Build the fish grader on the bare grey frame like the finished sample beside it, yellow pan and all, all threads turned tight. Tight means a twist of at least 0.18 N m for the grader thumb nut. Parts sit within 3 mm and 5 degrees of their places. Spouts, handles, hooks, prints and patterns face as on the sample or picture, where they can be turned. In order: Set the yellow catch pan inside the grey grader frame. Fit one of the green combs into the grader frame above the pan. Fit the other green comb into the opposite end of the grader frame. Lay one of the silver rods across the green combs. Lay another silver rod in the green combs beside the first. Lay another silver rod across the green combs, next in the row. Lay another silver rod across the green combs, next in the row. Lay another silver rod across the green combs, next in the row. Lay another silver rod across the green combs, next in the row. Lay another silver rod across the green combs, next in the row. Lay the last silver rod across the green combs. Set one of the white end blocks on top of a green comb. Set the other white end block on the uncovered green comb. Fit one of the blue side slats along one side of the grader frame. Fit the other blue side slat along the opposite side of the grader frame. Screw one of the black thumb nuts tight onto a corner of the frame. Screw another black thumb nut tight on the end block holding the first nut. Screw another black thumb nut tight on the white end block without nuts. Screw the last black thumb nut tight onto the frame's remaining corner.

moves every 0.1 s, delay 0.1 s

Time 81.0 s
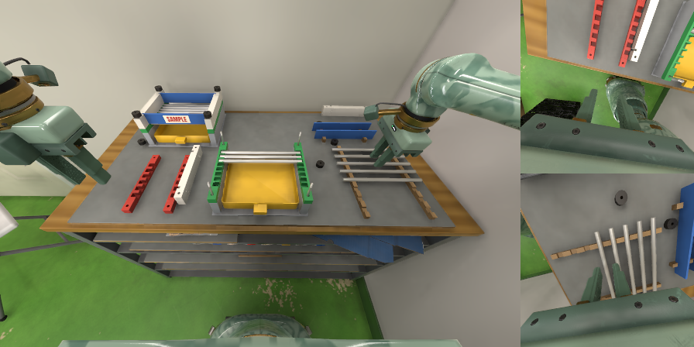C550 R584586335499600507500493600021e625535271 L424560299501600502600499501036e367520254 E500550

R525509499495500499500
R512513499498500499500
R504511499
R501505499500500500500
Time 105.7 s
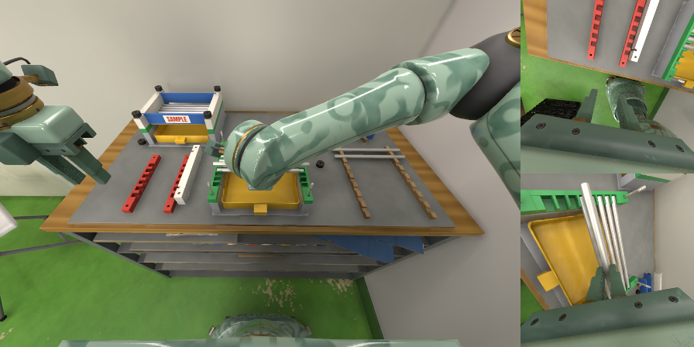C550 R499583327501577564500436577011e567522305 L424560299501600502600499501036e367519254 E500550

hold
hold
hold
hold
R500506500
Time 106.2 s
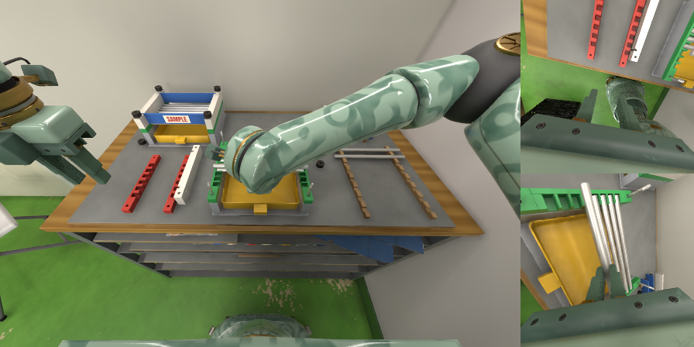C550 R499584327500577564500436577011e567522305 L424560299501600502600499501036e367520254 E500550

R500511499
R500513499500499500500
R500513499
R500510500
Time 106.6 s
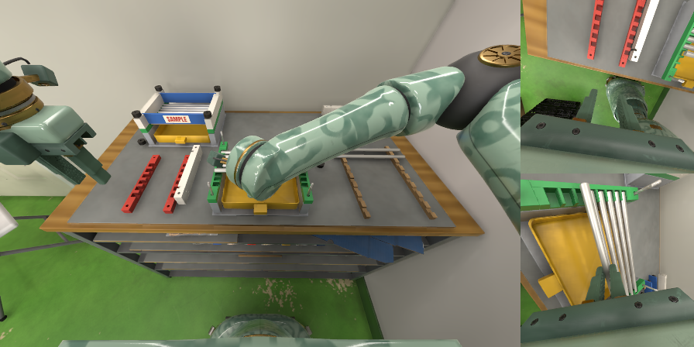C550 R498590327500577564499436577011e566526306 L424560299501600502600499501036e367520254 E500550

R500508500
R500507500
R501506499
hold
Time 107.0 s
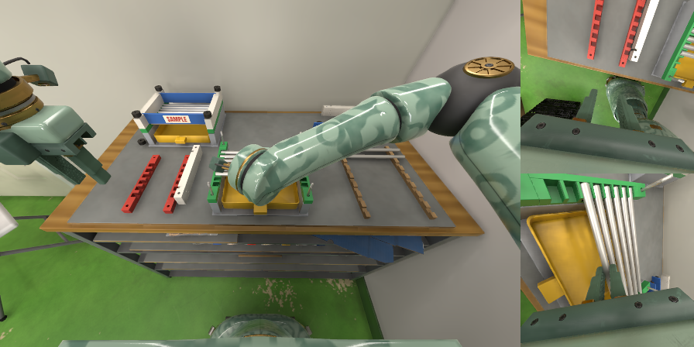C550 R499592327500577564500436577011e566529306 L424560299501600502600499501036e367520254 E500550

R500501499
hold
hold
R500499499
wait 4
R500499499500500500507
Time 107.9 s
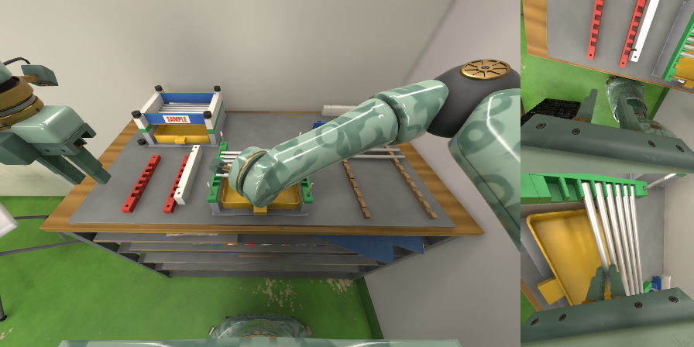C550 R498593327500577564500436577011e566529306 L424560299501600502600499501036e367520254 E500550

hold
hold
R500500499
R500496497
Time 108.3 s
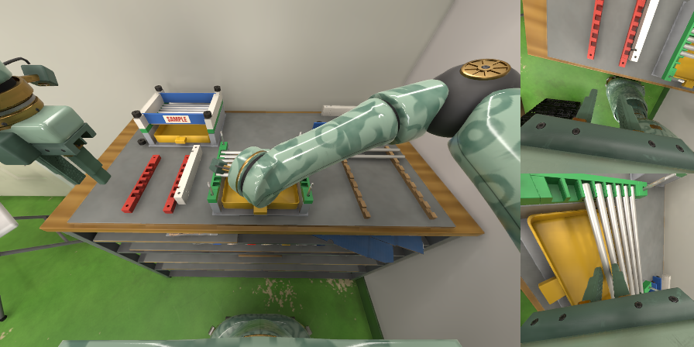C550 R498593327500577564500436577018e566529306 L424560299501600502600499501036e367520254 E500550

R500488493
R501479493
R504471497
R513474503498500500500
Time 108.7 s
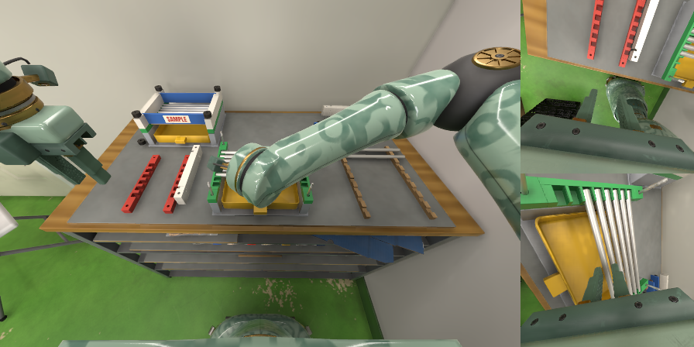C550 R499586325500577564500436577018e567522305 L424560299501600502600499501036e367520254 E500550

R526486509494500500500e535499494
R538497514492500500500e547510492
R547502517490500500500e553514487
R550504518490500500500
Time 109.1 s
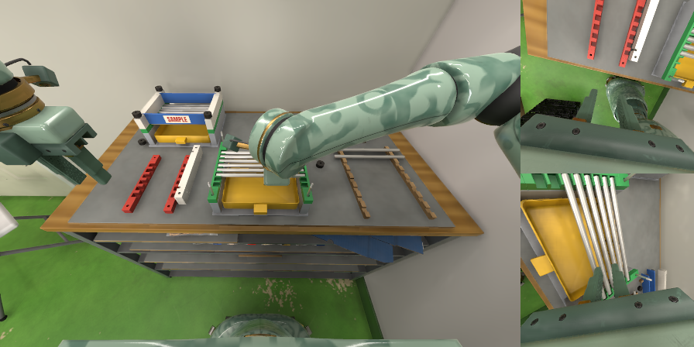C550 R511581329500582557500443582018e586524301 L424561299501600502600499501036e367520254 E500550

R551504519490500500500
R552504518489500500500
R551503519489501500500
R551504519490501499500
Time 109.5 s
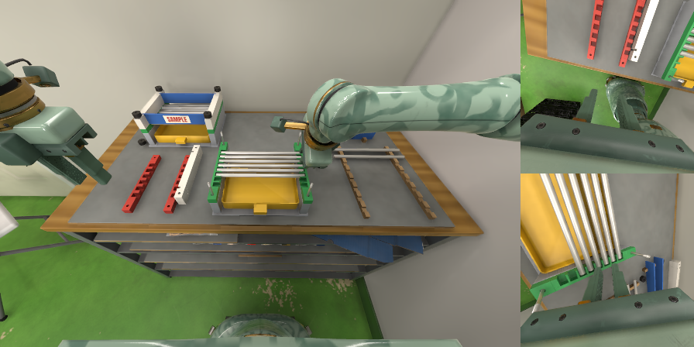C550 R534583338499591542500458591018e605530292 L424561299501600502600499501036e367520254 E500550

R551503518490500499500
R551503518489500500503
R551503518489500500500
R551503518490500500500
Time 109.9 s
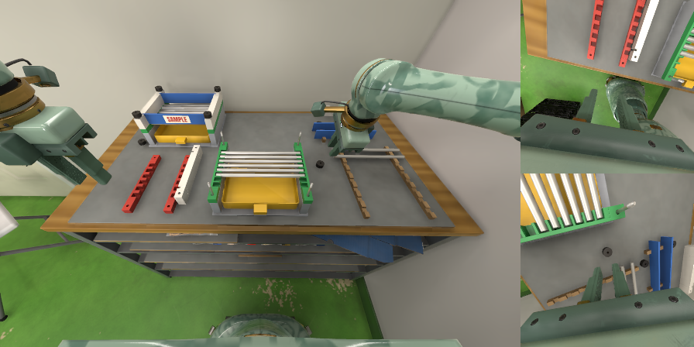C550 R556585346499596527500473596021e613532285 L424561299501600502600499501036e367520254 E500550

R551503518490500500500
R551502518490500499500
R551502518490500499500
R546504516491500499500
